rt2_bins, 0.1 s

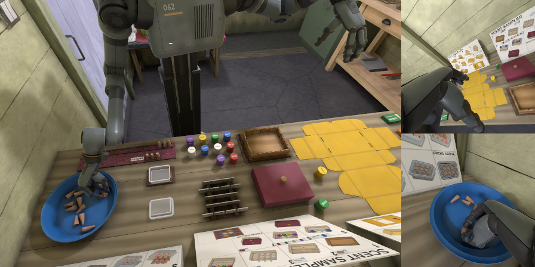R 404 -467 841, 34 24 -91, 37 -92 -10, 1, tips 16 34 123, 25 60 125, 6 44 72, -13 40 64. L 371 421 1226, 1 0 -100, -98 -17 -1, 96, tips 17 13 122, 29 -106 123, 6 -107 125, -18 -107 121. Base. Camera 796 -207 1551, -59 21 -78, 35 94 -1

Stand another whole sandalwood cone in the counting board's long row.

0 128 127 128 128 128 137 254 128 128 128 128 128 128 128 128 128 128 128 128 128 128 128 128 128 128 0 128 128 128 128 128 128 128 128 128 128 128 128 128 128 128
